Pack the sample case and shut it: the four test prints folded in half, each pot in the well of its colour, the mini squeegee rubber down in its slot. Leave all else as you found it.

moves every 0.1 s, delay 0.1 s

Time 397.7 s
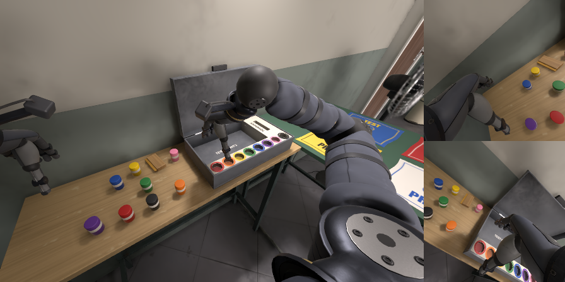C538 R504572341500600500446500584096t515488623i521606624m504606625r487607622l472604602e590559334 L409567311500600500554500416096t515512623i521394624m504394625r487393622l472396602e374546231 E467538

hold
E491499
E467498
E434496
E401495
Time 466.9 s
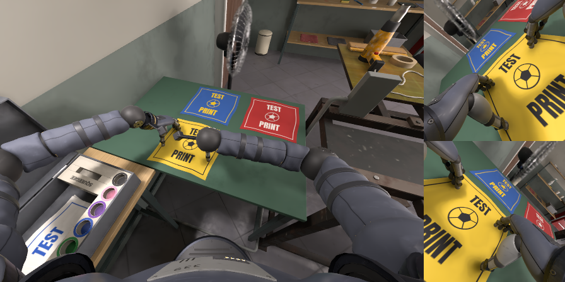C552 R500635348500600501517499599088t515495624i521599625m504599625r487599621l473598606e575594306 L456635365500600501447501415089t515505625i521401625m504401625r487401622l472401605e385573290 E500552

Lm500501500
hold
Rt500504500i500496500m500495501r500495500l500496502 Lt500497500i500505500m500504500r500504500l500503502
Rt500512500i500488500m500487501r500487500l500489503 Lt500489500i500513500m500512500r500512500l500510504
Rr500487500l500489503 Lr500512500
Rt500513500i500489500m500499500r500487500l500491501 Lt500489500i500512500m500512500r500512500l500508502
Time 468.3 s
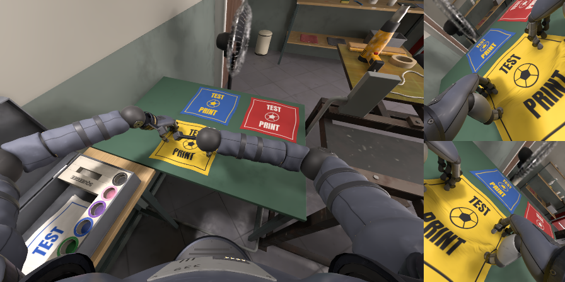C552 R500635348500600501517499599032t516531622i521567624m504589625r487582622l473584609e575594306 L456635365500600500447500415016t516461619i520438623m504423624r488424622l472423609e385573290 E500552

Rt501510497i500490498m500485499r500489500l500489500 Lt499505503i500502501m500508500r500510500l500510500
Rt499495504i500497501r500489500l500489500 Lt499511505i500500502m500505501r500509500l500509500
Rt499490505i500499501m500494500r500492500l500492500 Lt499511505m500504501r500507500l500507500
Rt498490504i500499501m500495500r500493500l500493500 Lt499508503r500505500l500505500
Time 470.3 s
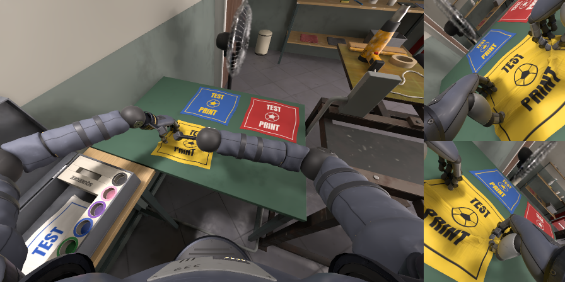C552 R500636348500600501517499599006t516541621i521555623m504570624r487563622l472565609e575594305 L456635365500600501447501415052t515488624i521422625m504420625r487422622l472420609e385573290 E500552

Rt503522489i499486494m500491498r500497500l500497500 Lm500503500
Rt503523488i500485494m500492498r500496500l500497500 Lt500497500
Ri500484494m500492498l500497500
Rt503524488m500492498r500497500l500497500 Lt500496500m500504500
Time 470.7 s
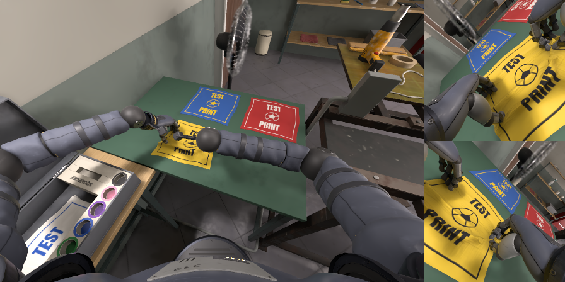C552 R500635348500600501517499599002t515544620i522554624m504567624r487560622l472562609e575594306 L456635365500600501447501415051t515487624i521422625m504420625r487422622l472420609e385573290 E500552

Ri497483493 Lm500505500
Rm500492498r500497499l500498500
Rt506520490i497483493l500498500 Lt500497501m500505500
Ri501481492m501493498r500498500 Lm500505500
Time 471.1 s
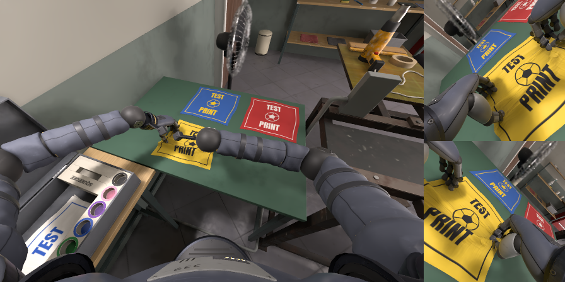C552 R500635348500600501517499599000t510547619i517555625m503564624r487557622l472559609e575594306 L456635365501600501447501415048t515484624i521422625m504421626r487422622l472420609e385573290 E500552

Ri502481492m501493498l501498500 Lm500506500
Rt508521489i500480491m501492498r500498500 Lt500498500
Ri496482492m500492498r500498500l500498500
Rt506521489 Lm500501499
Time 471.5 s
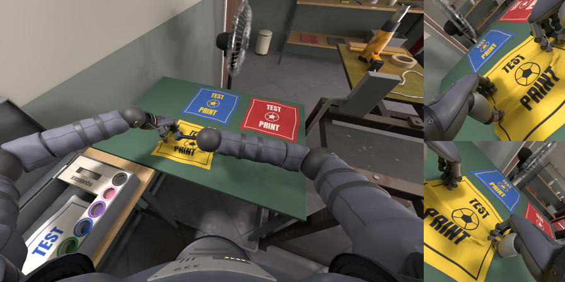C552 R500635348500600501517499599000t512548619i524552625m504564624r487555622l473557609e575594306 L456635365500600501447501415045t515484625i521422625m504424626r487422622l472420609e385573290 E500552

Rm500492498r500498500 Lt500498499
Ri499480491m501491497l500499500
Rt509522488 Lt500499499m500498500
hold
Rm500491497r500499500l500499500 Lm500497501
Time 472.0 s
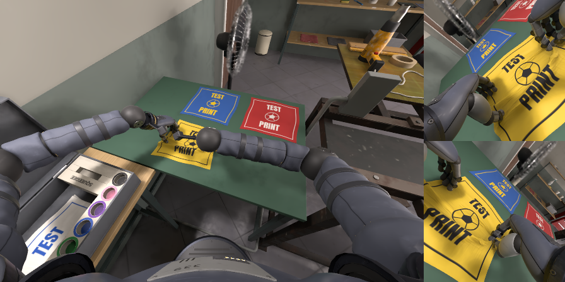C552 R500635348500600501517499599000t511548620i522552625m505563624r487553622l472555609e575594306 L456635365500600500447500415045t515483624i521422625m504425625r487422622l472420609e385573290 E500552

Lt500499500
Lm500497501
Lt499500500
hold
Lm500496500
hold
Lm500495501
hold
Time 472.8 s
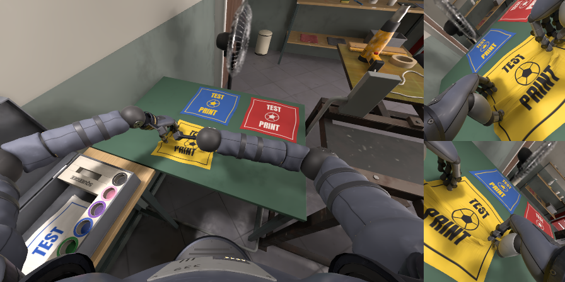C552 R500635348500600501517499599000t511548620i522551625m504563624r487553622l472554609e575594306 L456635365500600501447501415047t515483624i521422625m504422625r487422622l472420609e385573290 E500552

hold
Lt499501501
hold
hold
Lm500498501
hold
hold
hold
Lt500502500m500499501
hold
Lt500502499
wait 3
Lt500499500
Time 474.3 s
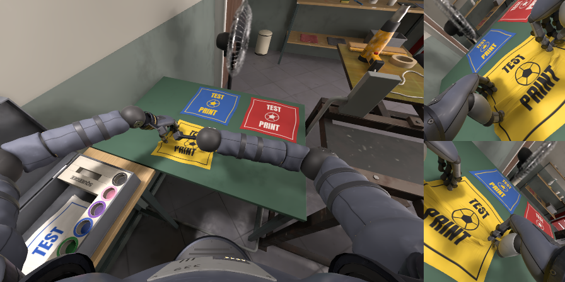C552 R500635348500600501517499599000t511548620i522551625m504563624r487553622l472554609e575594306 L456635365500600501447501415048t515485624i521422625m504422625r487422622l472420609e385573290 E500552

Lm500498500
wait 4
Lt500499501m499499501
hold
hold
hold
L499502501
hold
Lm500500501
hold
Lt501499499
Lm500499500
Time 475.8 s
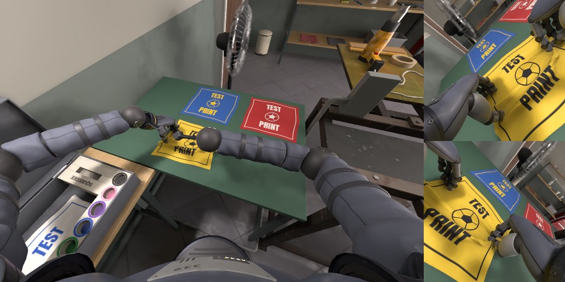C552 R500635348500600501517499599000t511548620i522551625m504563624r487553622l472554609e575594306 L456635365500600501447501415047t515484625i521422625m504422626r487422622l472420609e385573290 E500552

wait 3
Lt499501500
hold
hold
L499501500
L499499500
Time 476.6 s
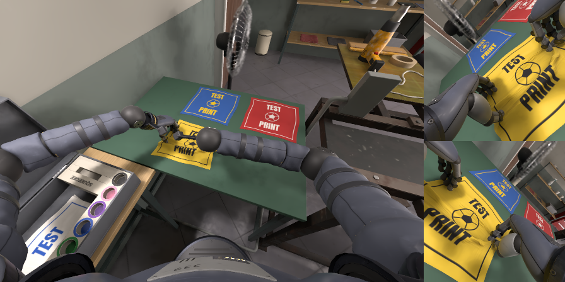C552 R500635348500600501517499599000t511548620i522551625m504563624r487553622l472554609e575594306 L456635365500600501447501415047t515484624i521422625m504422625r487422622l472420609e385573290 E500552

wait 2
Ri497481491
Lm500501499
hold
Rt508523488 Lm500501500
Rr500499500 L501500500
Rl501499500
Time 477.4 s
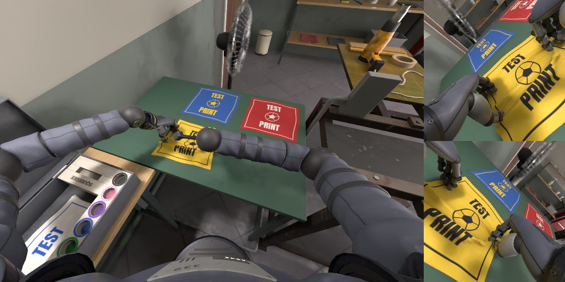C552 R500635348500600501517499599000t511548620i521552626m504563624r487553622l472554609e575594306 L456635365500600500447500415047t515484624i521422625m504422625r487422622l472420609e385573290 E500552

Rt508523487i498479490m501491497
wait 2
Rm500490497
hold
Rt508524487
Rr501499499
Rl500499500 Lt500502500i500498500m500498500r500498500l500498500
Lt500507500i500493500m500493500r500493500l500493500
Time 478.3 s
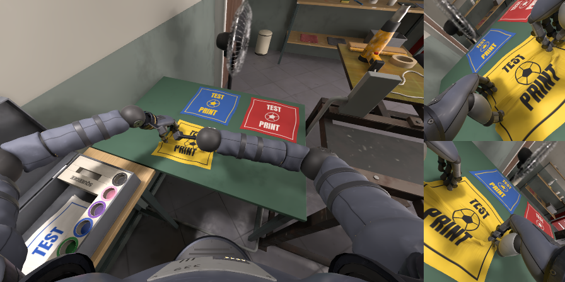C552 R500635348500600501517499599000t511549620i521552626m504562625r487552622l473554609e575594306 L456635365500600500447500415047t515484624i521422625m504422625r487422622l472420609e385573290 E500552

L500499501
hold
Li500499500
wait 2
L500502500
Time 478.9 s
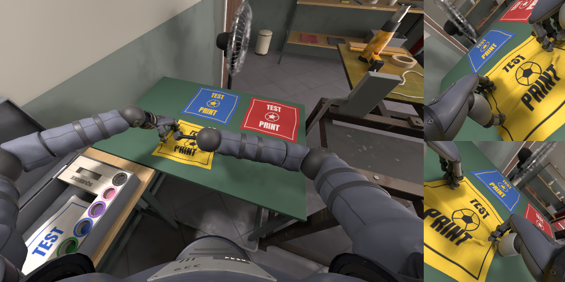C552 R500635348500600501517499599000t511549620i521552626m504562625r488552622l473553609e575594306 L456634365500600500447500415060t515491624i521416625m504416625r487415622l472413609e385573290 E500552

L500504500
hold
hold
Rr500498500 Lt500494500i500504500m500504500r500504500l501506500
Li500505500m500505500r500505500
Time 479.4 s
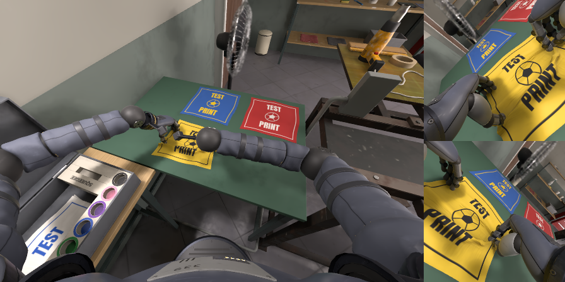C552 R500635348500600501517499599000t511549620i521552626m504562625r488552622l473553609e575594306 L456635365500600501447501415060t515491624i521416625m504416625r487415622l472413609e385573290 E500552

Lt500494500i500505500l500506500
Lt500495500i500505500m500505500r500505500l500506500
Li500505500m500505500r500505500l500506500
Lt500496500i500505500m500505500r500505500l500506500
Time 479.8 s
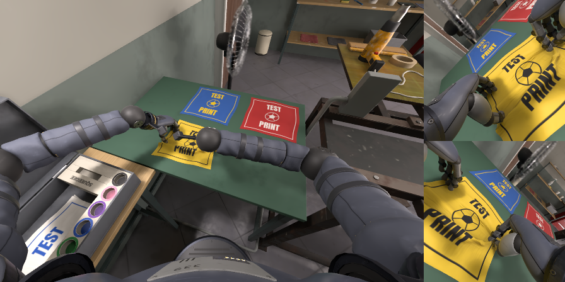C552 R500635348500600501517499599000t511549620i521552626m504562625r487552622l473553609e575594306 L456635365500600501447501415049t515485624i521422625m504419625r487421622l473422609e385573290 E500552

Lt500496500i500505500m500505500r500506500l500506500
Li500505500m500505500r500506500l500505500
Lt500496500i500505500m500505500r500506500l500505500
Lt500496500i500505500m500505500r500506500l500505500
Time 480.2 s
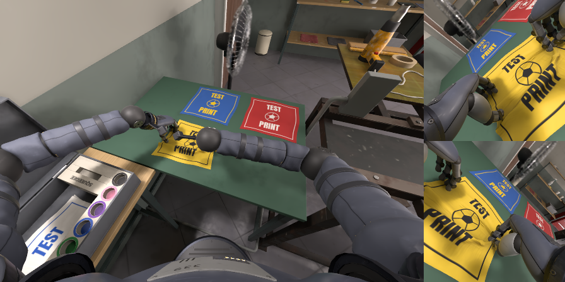C552 R500635348500600501517499599000t511549620i521552626m504562625r487552622l473553609e575594306 L456635365500600501447501415041t515481624i521428625m504421626r487428622l473429609e385573290 E500552

Lt500496500i500505500m500506500r500506500l500505500
Lt500496500i500505500r500506500l500505500
Lt500496500i500505500m500506499r500506500l500505500
Lt500496500i500505500m500506499r500506500l500505500
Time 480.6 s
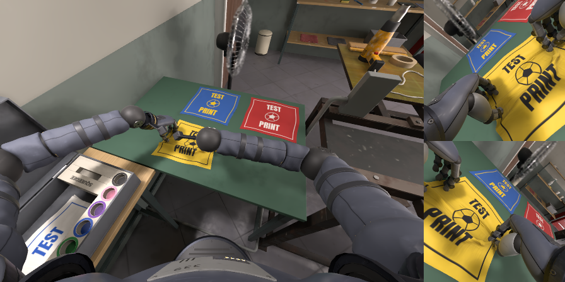C552 R500635348500600501517499599000t511549620i521552626m504562625r487552622l473553609e575594306 L456635365500600501447501415034t515477624i521434625m504424626r487435622l472434609e385573290 E500552

Lt500496500i500505500m500506499r500506500l500505500
Lt500496500i500506500m500505500r500506500l500505500
Rm501490496 Lt500495500i500507499m500504500r500506500l500505500
Lt500495500i500508499m500504500r500506499l500505500
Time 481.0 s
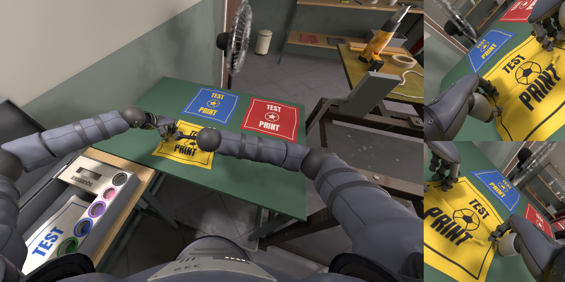C552 R500635348500600501517499599000t511549620i521552626m504562625r487552622l473553609e575594306 L456635365500600501447501415024t515473624i521437626m504431625r487443622l472441609e385573290 E500552

Lt500495500i500502499m500505500r500506499l500505500
Lt500495500m500505500r500506500l500505500
Lt500495500m500505500r500505500l500505500
Lt500495500m500505500r500504500l501504500
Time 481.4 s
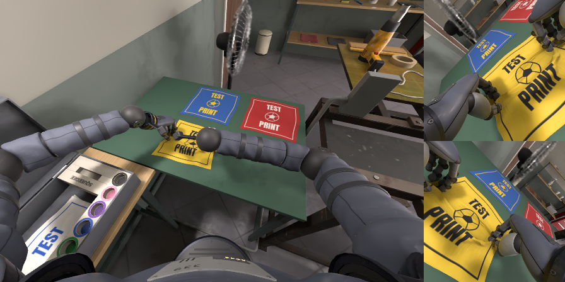C552 R500635348500600501517499599000t511549620i521552626m504562625r488551622l473553609e575594306 L456635365500600501447501415015t515468624i521440626m504436625r487449622l472447609e385573290 E500552

Lt500494500m500505500
Lt500493500m500505500
Lt500492499m500505500
Lt500497499m500505500
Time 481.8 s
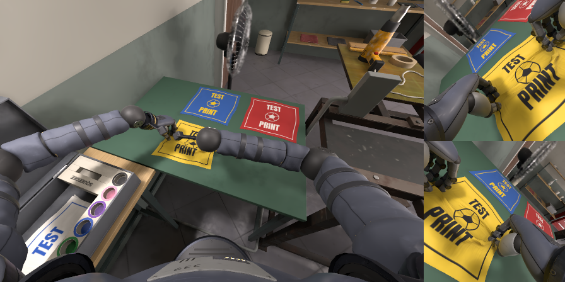C552 R500635348500600501517499599000t511549620i521552626m504562625r488551622l473553609e575594306 L456635365500600500447500415010t515465625i521440625m504441625r487453622l473451609e385573290 E500552

Lm500505500
Lm500506500
Lm500506500
Lt501492498i500503499m500502499r500495500l500496500
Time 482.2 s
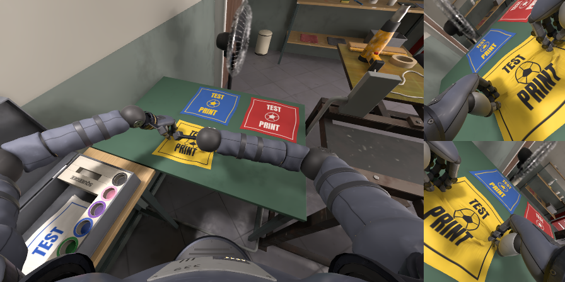C552 R500635348500600501517499599000t511549620i521552626m504562625r488551622l473553609e575594306 L456635365500600501447501415005t515463625i521440625m504446626r487453622l473451609e385573290 E500552

Lt503478492i499510496m501505496r500496500
Lt504467484i499517493m501509494
Lt505465481i499518493
Lm501510495
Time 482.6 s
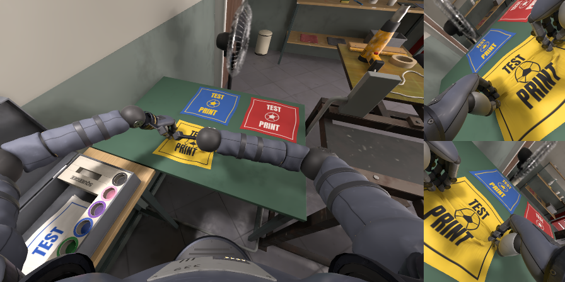C552 R500635348500600501517499599000t511549620i521552626m504562625r488551622l473553609e575594306 L456635365500600500447500415000t516458623i521444624m504447625r487449622l473447609e385573290 E500552

Li498515494
hold
hold
hold
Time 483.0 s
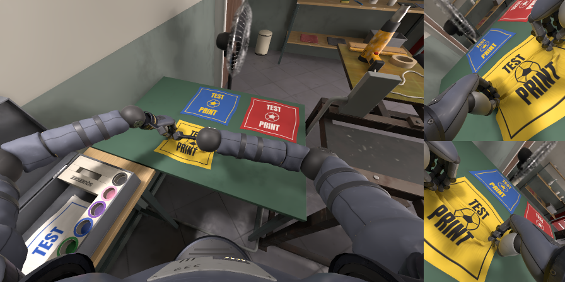C552 R500635348500600501517499599000t511549620i521552626m504562625r488551622l473553609e575594306 L456635365500600500447500415000t516456623i520443624m504448625r487449622l473447609e385573290 E500552

R501501500 L501501501
R500499500 L501499501
R500497500 L500496501
R500494500 L500493500t504470483
R500490500 L500490500
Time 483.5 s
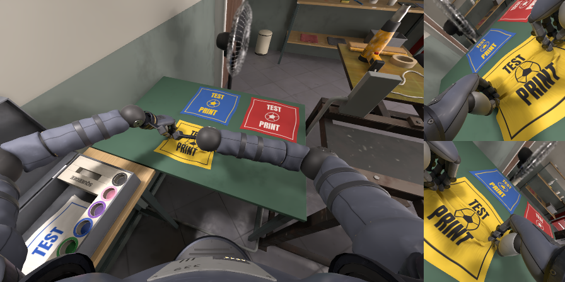C552 R500634348500600500517500599000t511549620i521552626m504562625r488551622l473553609e575594306 L456634364500600500447500415000t516456623i520443624m504448625r487449622l473447609e385572289 E500552

R500488499 L500488500
R500488499 L500488500
R501488500 L500489500
R500488500 L501489500
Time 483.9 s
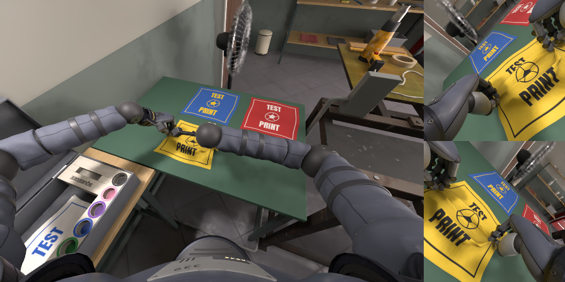C552 R500629348500600500517500599000t511549620i521552626m504562625r488551622l473553609e575592307 L456629364500600500447500415000t516456623i520443624m504448625r487449622l473447609e384571289 E500552

R500488500 L501488500
R500489500 L500488500
R500489500e499492504 L499489500
R500490500 L500490500
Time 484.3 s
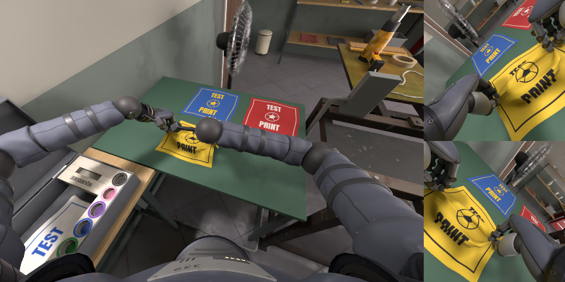C552 R500625348500600500517500599000t511549620i521552626m504562625r488551622l473553609e575590308 L456624365500600500447500415000t516456623i520443624m504448625r487449622l473447609e384569290 E500552

R500492500 L500492500
R500494500 L500494500
R500495500 L500495500
hold
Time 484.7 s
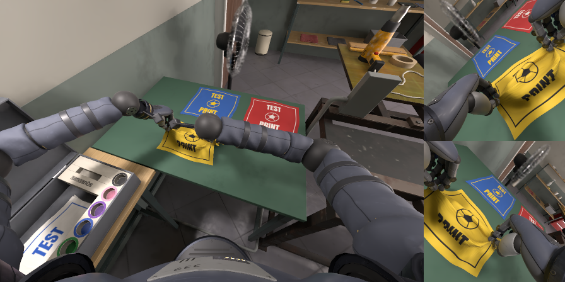C552 R500621348500600500517500599000t511549620i521552626m504562625r488551622l473553609e575589309 L456621365500600500447500415000t516456623i520443624m504448625r487449622l473447609e384568290 E500552

hold
hold
R501497499 L501497499
R502493499 L502493497500499500500
R504488499500499500500 L503489496500498500500
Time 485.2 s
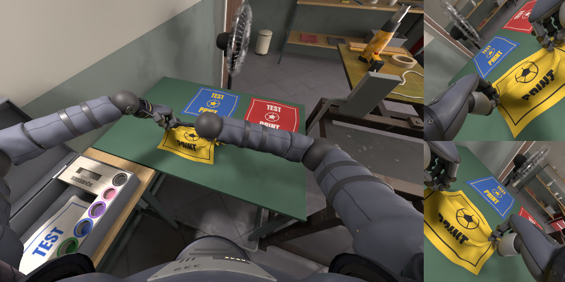C552 R500620347500600500517500599000t511549620i521552626m504562625r488551622l473553609e575588309 L456620364500600500447500415000t516456623i520443624m504448625r487449622l473447609e384567289 E500552

R505485498500497500500 L503486495500498500500
R506482498500497500500 L504481494500497500500
R506478498500497500500 L505478492500497500500
R508477497500497500500 L507477491500497500500
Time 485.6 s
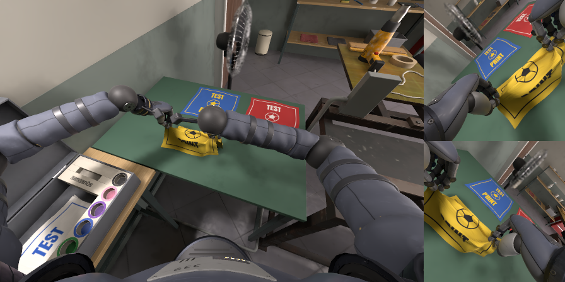C552 R503613347500600501513499599000t511549620i521552626m504562625r488551622l473553609e577585310 L458613362500600500451500413000t516456623i520443624m504448625r487449622l473447609e383565289 E500552

R510479496500497500500 L508478489500497500500e499489502
R511481495499496500500e513488502 L510480488500496500500
R512480495500495500500 L511481487499495500500
R514481495500494499500 L512481487499494500500
